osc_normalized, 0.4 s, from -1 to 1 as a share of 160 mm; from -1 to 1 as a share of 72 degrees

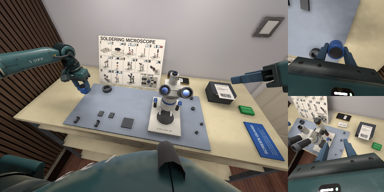R 414 -226 1156, 61 36 -71, 51 -86 0, 48. L 497 419 939, 0 0 -100, 0 100 0, 47. Base. Head 10 46. Camera 109 14 1348, 68 12 -72, 17 -99 0

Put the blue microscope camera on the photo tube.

[0.000, 0.000, 0.000, 0.000, 0.000, 0.000, 0.13, -0.036, -0.206, 0.326, 0.001, -0.004, 0.061, 0.32, 0.000, 0.000, 0.000, 0.000, 0.000]
